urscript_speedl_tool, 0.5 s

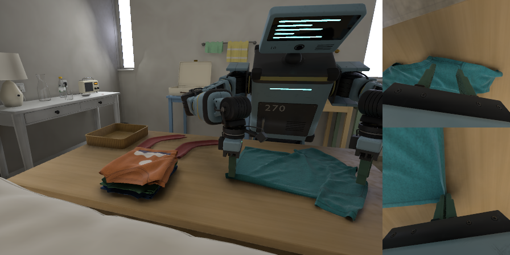R 130 326 629, 0 100 0, -30 0 -95, 2. L 490 302 557, 0 100 0, -71 0 -70, 50. Base. Camera 354, 0 27 96, 100 0 0

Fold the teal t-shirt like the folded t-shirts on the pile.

speedl(in_tool([0.000, 0.000, 0.000, 0.00, 0.00, 0.00]), a=5) # right
rq_move(247) # right
speedl(in_tool([-0.003, -0.014, 0.058, 0.00, 0.00, -0.16]), a=5) # left
rq_move(138) # left
set_base([0.000, 0.000, 0.000])
